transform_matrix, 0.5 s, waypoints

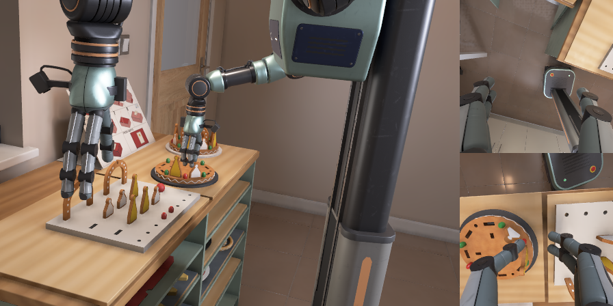R 303 -439 116, 0 0 -100, 28 96 0, 36, tips 0 -27 146, 12 27 147, -12 26 147. L 386 344 344, 0 0 -100, 0 -100 0, 126, tips 0 75 145, 12 -74 147, -12 -74 147. Base. Camera 207 964 573, -2 -96 -29, -99 -1 10
right matrix: -0.959 0.284 0.002 0.303 0.284 0.959 0.002 -0.439 -0.001 0.002 -1.000 0.116; gripper: 0.036; thumb: 0.000 -0.027 0.146; index: 0.012 0.027 0.147; middle: -0.012 0.026 0.147
left matrix: 1.000 0.000 -0.001 0.386 0.000 -1.000 0.000 0.344 -0.001 0.000 -1.000 0.344; gripper: 0.126; thumb: 0.000 0.075 0.145; index: 0.012 -0.074 0.147; middle: -0.012 -0.074 0.147
base: 0.000 0.000 0.000

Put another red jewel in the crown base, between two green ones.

right matrix: -0.959 0.284 0.001 0.327 0.284 0.959 0.005 -0.262 0.000 0.005 -1.000 0.105; gripper: 0.037
left matrix: 1.000 0.000 -0.003 0.387 0.000 -1.000 -0.001 0.345 -0.003 0.001 -1.000 0.343
